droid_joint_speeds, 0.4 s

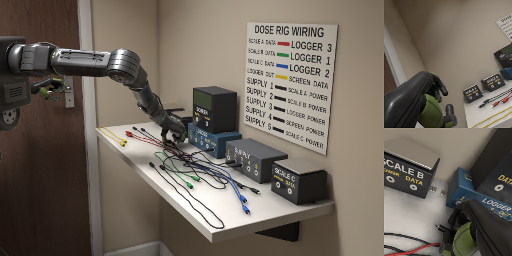R joints 72 95 -106 103 30 -42 109, 382 -582 5, 21 8 -97, 52 -85 4, 9, tips 17 29 106, 17 65 108, 7 43 74, -10 40 66, -21 39 60. L joints 3 5 -23 125 50 -44 -26, 409 -64 168, 40 -71 -59, -42 43 -80, 9, tips 18 -30 106, 17 -65 108, 6 -43 74, -10 -40 66, -22 -39 60. Torso joints 458. Base. Camera -1178 -1131 504, 93 28 -25, 29 -96 1

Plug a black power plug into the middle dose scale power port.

[-0.04, -0.06, -0.04, -0.06, -0.07, 0.04, 0.10, 0.90, 0.000, 0.000, 0.000, 0.000, 0.000, 0.000, 0.000, 0.000, 0.000, 0.000, 0.000, 0.000, 0.000, 0.000, 0.000, 0.00, 0.00, 0.00, -0.01, 0.00, 0.00, 0.00, 0.91, 0.000, 0.000, 0.000, 0.000, 0.000, 0.000, 0.000, 0.000, 0.000, 0.000, 0.000, 0.000, 0.000, 0.000, 0.000, 0.000, 0.000, 0.000, 0.000]
